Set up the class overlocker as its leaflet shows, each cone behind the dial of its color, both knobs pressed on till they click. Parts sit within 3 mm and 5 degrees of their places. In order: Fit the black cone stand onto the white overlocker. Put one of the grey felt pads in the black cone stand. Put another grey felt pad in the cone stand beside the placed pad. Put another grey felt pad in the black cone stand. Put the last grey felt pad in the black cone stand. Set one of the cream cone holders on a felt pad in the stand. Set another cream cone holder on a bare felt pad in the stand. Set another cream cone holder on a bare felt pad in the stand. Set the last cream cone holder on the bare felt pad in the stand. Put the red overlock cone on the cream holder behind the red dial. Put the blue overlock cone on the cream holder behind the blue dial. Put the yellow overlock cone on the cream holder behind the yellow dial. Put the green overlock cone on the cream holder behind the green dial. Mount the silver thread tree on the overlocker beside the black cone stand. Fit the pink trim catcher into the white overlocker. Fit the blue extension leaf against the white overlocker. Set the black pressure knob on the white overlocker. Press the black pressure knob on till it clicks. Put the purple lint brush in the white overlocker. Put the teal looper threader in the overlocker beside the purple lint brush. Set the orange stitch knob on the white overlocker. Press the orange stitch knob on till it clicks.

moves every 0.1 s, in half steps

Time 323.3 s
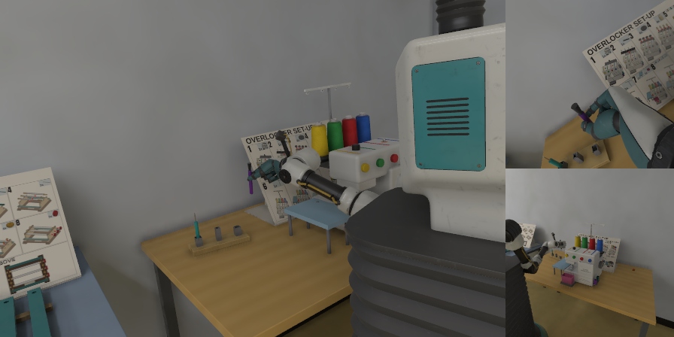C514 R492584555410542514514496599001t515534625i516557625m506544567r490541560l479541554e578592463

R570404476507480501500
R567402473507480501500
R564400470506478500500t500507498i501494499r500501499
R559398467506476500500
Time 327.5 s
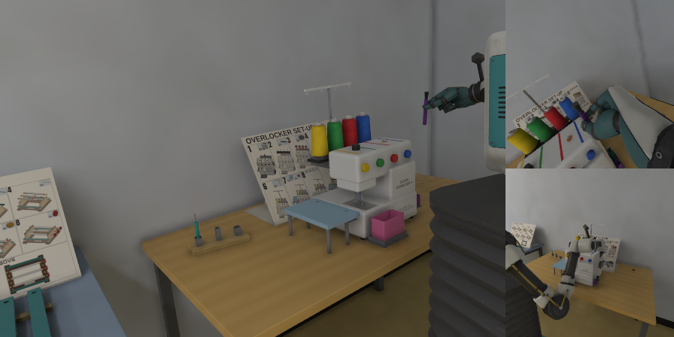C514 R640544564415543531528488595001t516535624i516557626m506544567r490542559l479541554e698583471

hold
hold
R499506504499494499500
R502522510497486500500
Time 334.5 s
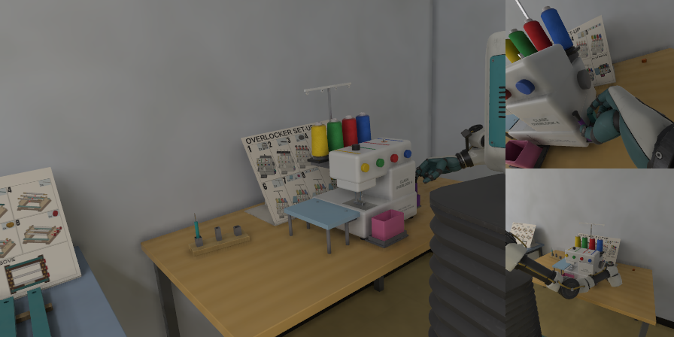C514 R641608576422555469460494591014t515526625i515567625m507543574r491540566l478539559e686573490

R507412496526498472500
R498406490528498471500
R495400487528496471500
R490400485528496471500
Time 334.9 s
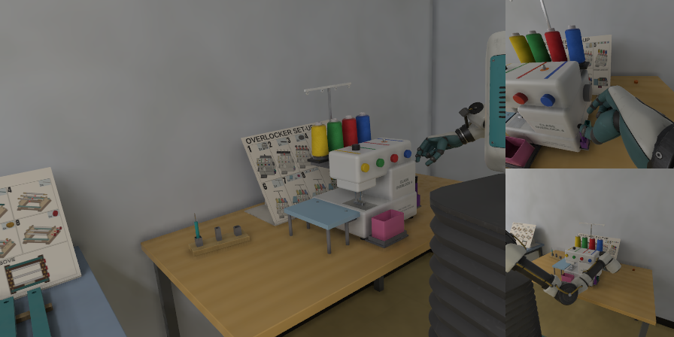C514 R642591575435573480456486589014t515526625i515567625m507543574r491540566l478539559e691576485

R487400482528496471500
R484398479528496471500
R481398476528496471500
R478398474528494471500
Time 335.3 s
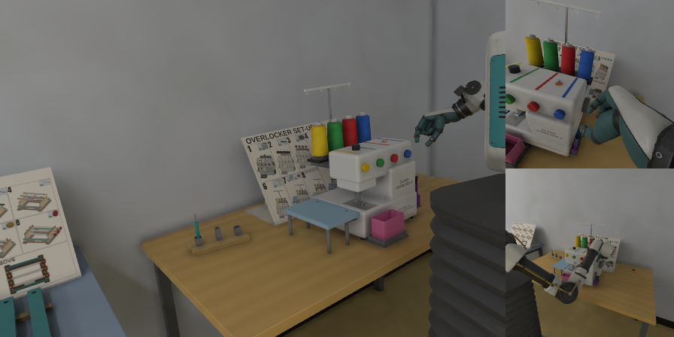C514 R639572571452587494451479584014t515526625i515567625m507543574r491540566l478539559e690576486

R475398471528494471500
R474400470526494472500
R474402470526496472500
R475410471526496472500
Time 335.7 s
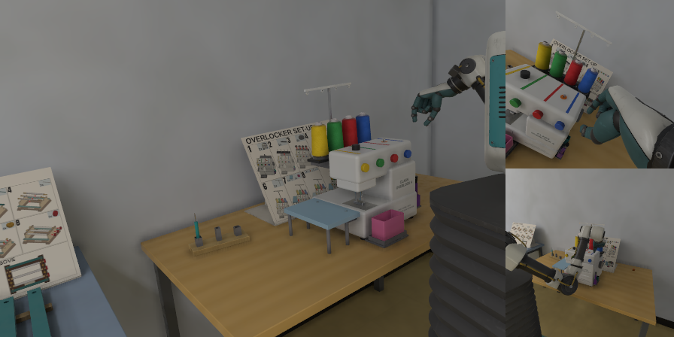C514 R635553567469595510444474579014t515526625i515567625m507543574r491540566l478539559e679574491

R478424474523496475500
R483450481518496481500
R490472488514496488500
R496490493
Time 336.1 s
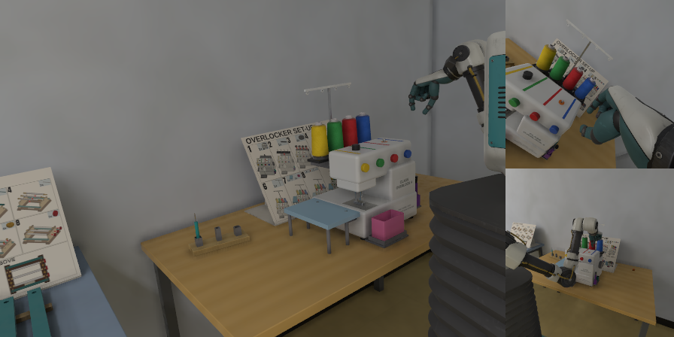C514 R633545564480596520439472574014t515526625i515567625m507543574r490540566l478539559e667571494

hold
hold
hold
hold
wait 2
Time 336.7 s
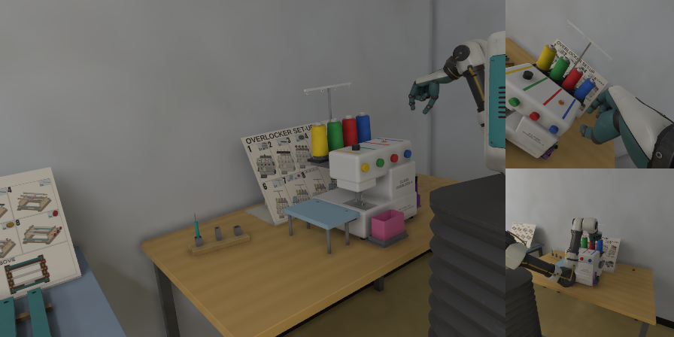C514 R633545564480596520439471574014t515526625i515567625m507543574r491540566l478539559e666571494

B502502506
B505506516
B508510528
R492496500500500497500 B511514540
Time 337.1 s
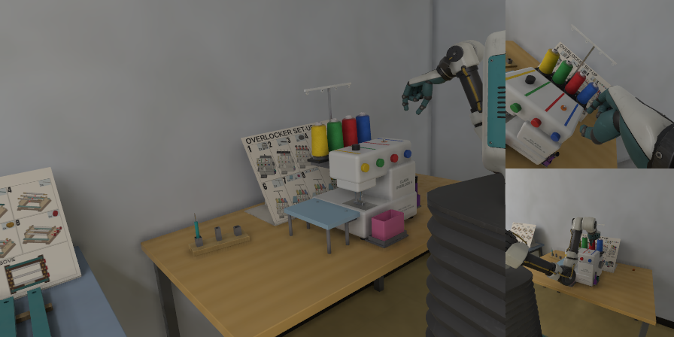C514 R625545565479596520436471571014t515526625i515567625m507543574r491540566l478539559e660571497

B514518551
B517522560
B519525567
R500498497 B520527573
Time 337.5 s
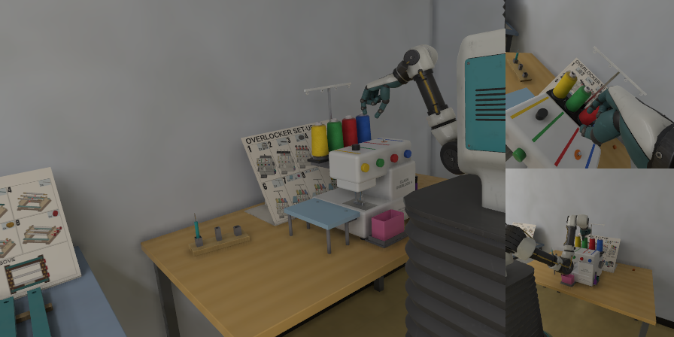C514 R589545566477596516425472559014t515526625i515567625m507543574r491540566l478539559e634571505

B521529578
B522530582
B522530583
B521530581
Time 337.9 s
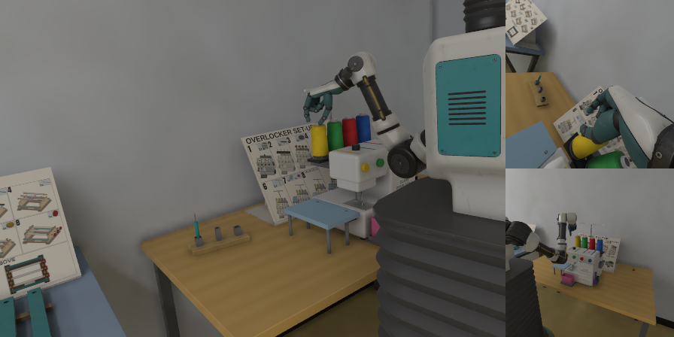C514 R540545558474596510413472541014t515526625i515567625m507543574r491540566l478539559e599571509

B521529579
B520527574
B518524567
B516522559
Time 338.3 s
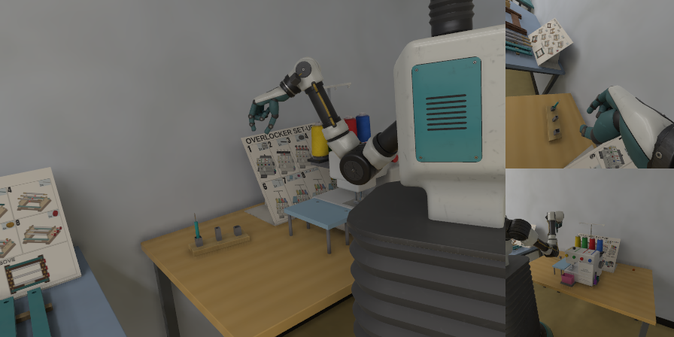C514 R497545540473596504406472521014t515526625i515567625m507543574r490540566l478539559e566571505

B514519551
B511514540
B508510529
B505506517
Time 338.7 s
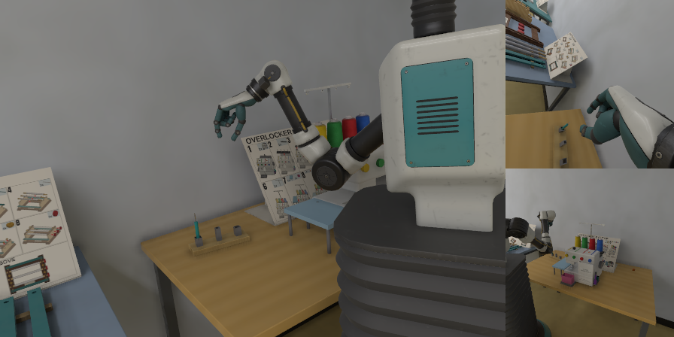C514 R475545526472596501404472509014t515526625i515567625m507543574r490540566l478539559e548571500

hold
hold
hold
hold
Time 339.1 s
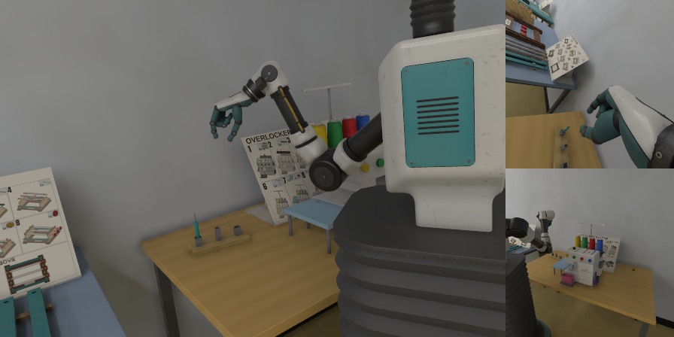C514 R474545525472596501404472508014t515526625i515567625m507543574r490540566l478539559e546571499

hold
hold
hold
hold
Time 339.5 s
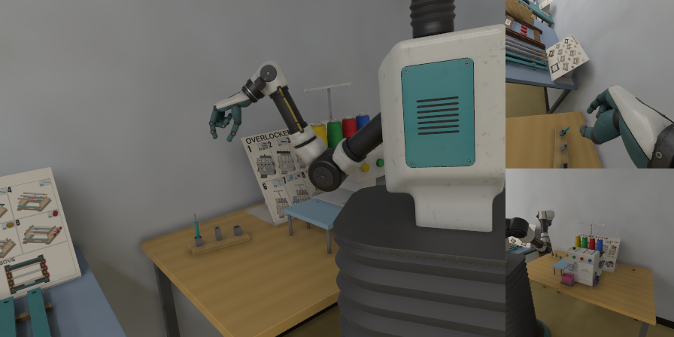C514 R473545525472596501404472508014t515526625i515567625m507543574r491540566l478539559e545571499

R497504497506496500500
R491516497513492501500
R479542502523484499500
R469564506530480501500
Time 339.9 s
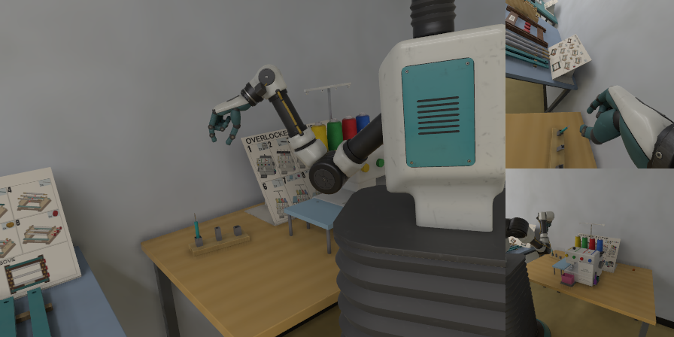C514 R471549525472596507404472501014t515526625i515567625m507543574r490540566l478539559e545573496

R462584508533476501500
R459590508535476501500
R459594511535476501500
R459594508535476501500
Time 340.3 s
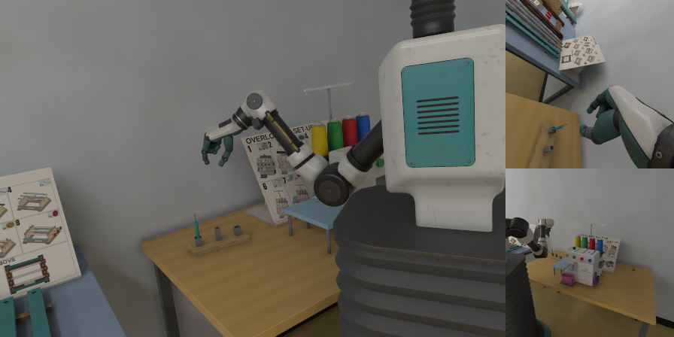C514 R463566528470592523406474479014t515526625i515567625m507543574r490540566l478539559e547579488

R461598509535474501500
R462596511535474501500
R465594511535476501500
R465592511535476501500
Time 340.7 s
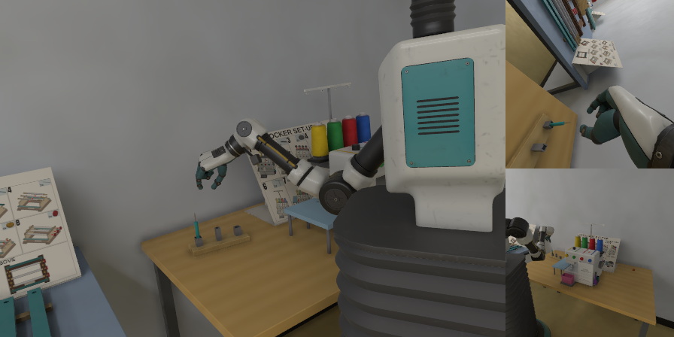C514 R455586532464585538411482458014t515526625i515567625m507543574r491540566l478539559e549583483

R466592512534474499500
R468588514534474499500
R473580513531476499500
R478570512528480499500
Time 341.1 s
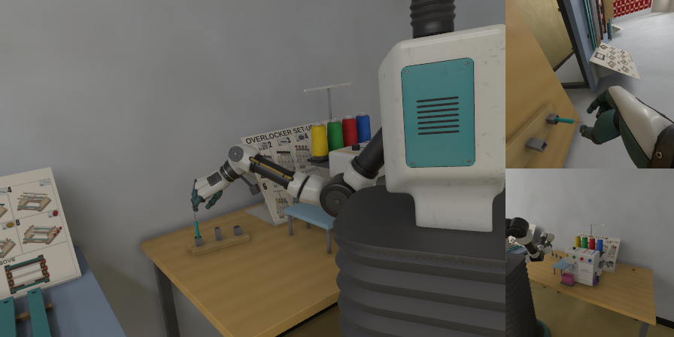C514 R449604535458576550420494441014t515526625i515567625m507543574r490540566l478539559e549584481

R485546510520486500500
R492526506513492501500
R497508503
R500502500501498501500
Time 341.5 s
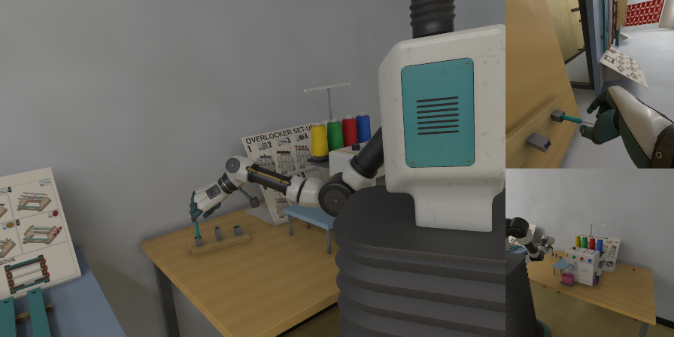C514 R446611537454570554424500435014t515526625i515567625m507543574r490540566l478539559e548583481

hold
hold
hold
R494512503500496500500
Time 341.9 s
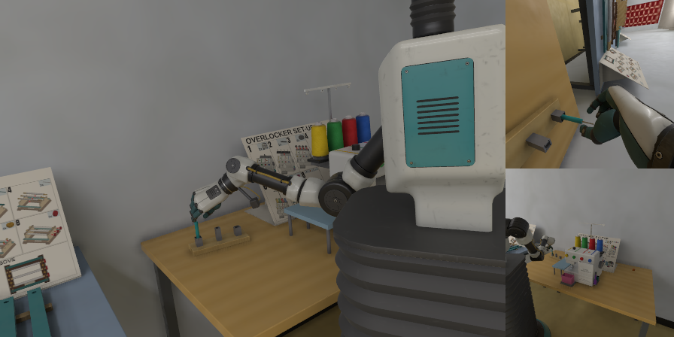C514 R446611537454571554424500435014t515526625i515567625m507543574r490540566l478539559e548583481

R486528512501494499500t500501500
R482544519t500506499i500496499m500500499r500500499l501500499
R479544519500496500500t500503500i500497500m500501500r499500500l501500500
R488534513t500504499i500497499
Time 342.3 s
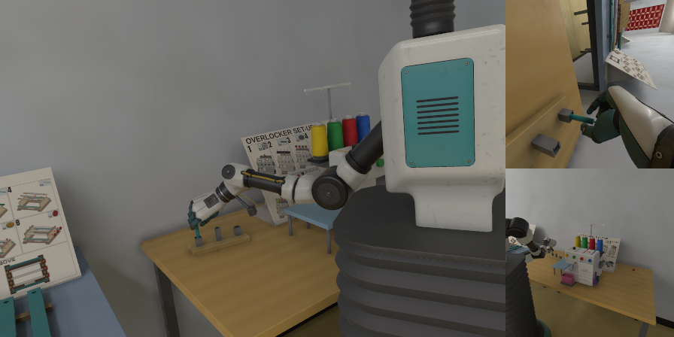C514 R442620541452571552427500432009t515530624i515565625m507543573r490540565l479539559e545579485

R493516507t500499500i500500501l500500501
R499504501t500503499i500498499l500500499
Rt500504499i501496499m500500497r500501498l500500498
Rt500499500i500500501m500500501r500500501l500500501
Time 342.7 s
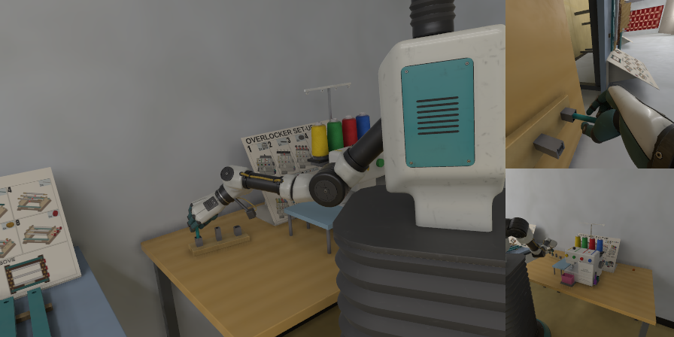C514 R442622542452571552427500432006t515533623i516562624m507544572r490540565l479539558e543578486

Rt500502501i500499501l500500501
Ri500499501
Ri500494500
Rt500504500
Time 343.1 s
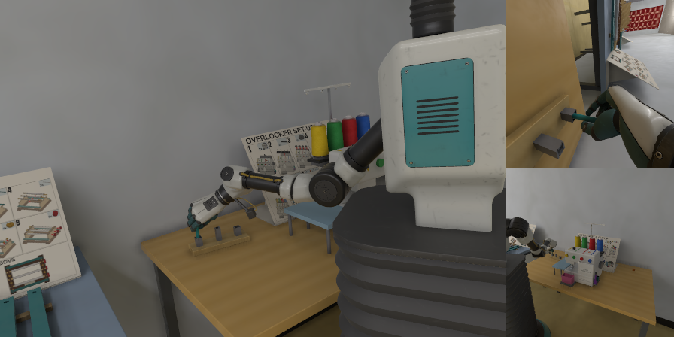C514 R442622542452571552427500432004t515533624i516560626m507544575r490540566l478539560e543578486

Rt499505500i500495500
Ri501494500
Rt500503499i501495498m500500499r500501499
Rt501505498i501492497m500500497r500500497l501500497
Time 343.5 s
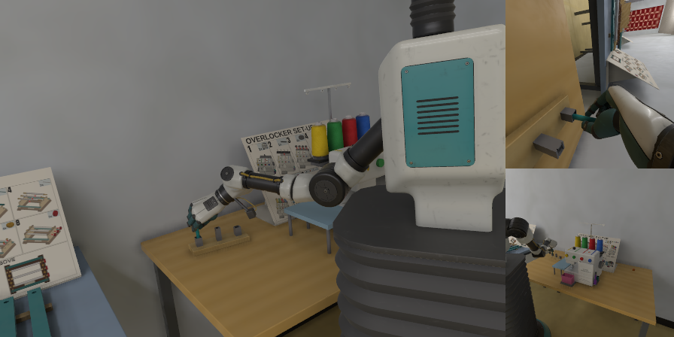C514 R442622542452571552427500432002t515534625i516558626m507544574r490540566l478539559e543578486

Ri501494497
Rt501510497i501492498m500500497r500500497
Rt501509498m500500497r500500497l501500498
hold
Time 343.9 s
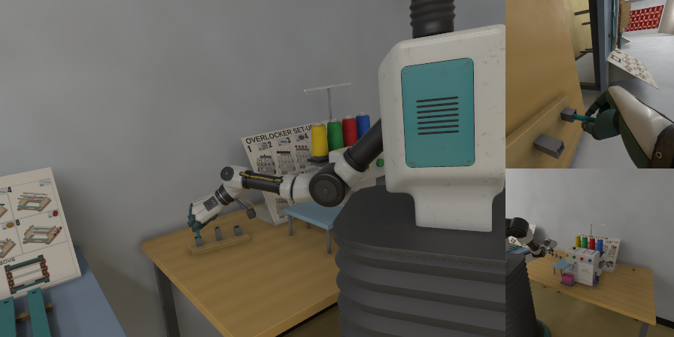C514 R442622542452571552427500432001t515535625i516557626m507544570r490540562l479539556e543578486

Rm500500497r500501497l500501498
hold
Rm500500497
hold
R500486497r500501499l500501499
R500466497
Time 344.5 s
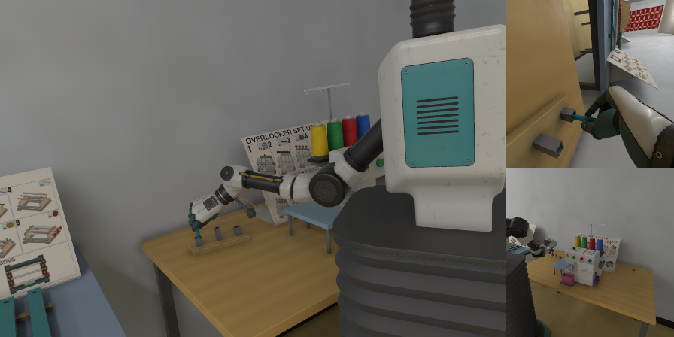C514 R442620542452571552427500432001t515535625i516557626m507544567r490541560l478541554e543578486

R503438497
R507414496499500501500
R527402492499496504500
R553404485497492509500
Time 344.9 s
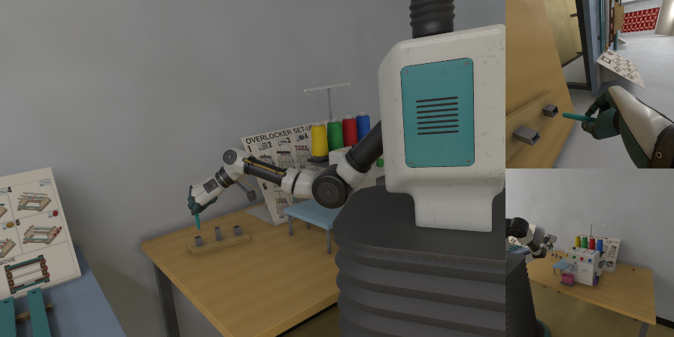C514 R444605541450570551428498431001t515535625i516557626m507544567r490542559l478541554e545579486

R579414478497486509500
R591422474497484509500
R596424472497482509500
R594424471499480507500t502509498
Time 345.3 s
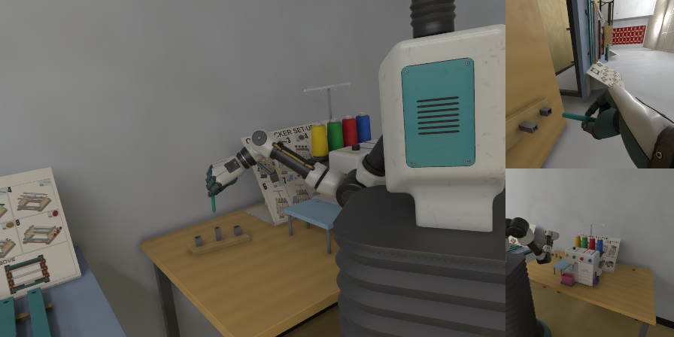C514 R462590536441567544435493424001t515535625i516557626m507544567r490542559l478541554e561586491

R591420471499476507500
R586414474500476506500
R581408475499474504500
R573404478499474504500
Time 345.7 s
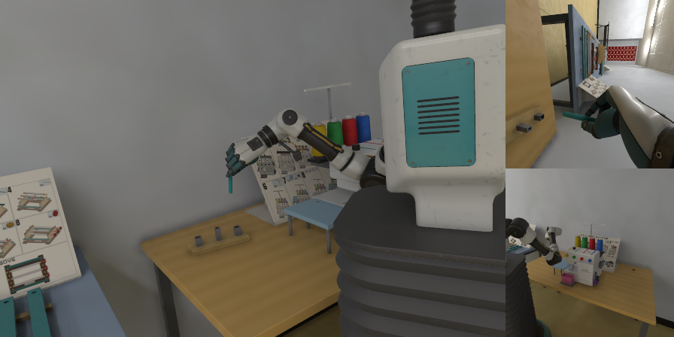C514 R478573531432565534449491415001t515535625i516557626m507544567r490542559l478541554e581582506

R566398480500472503500
R560392483500470503500
R551388485500468503500
R541392489500468500500
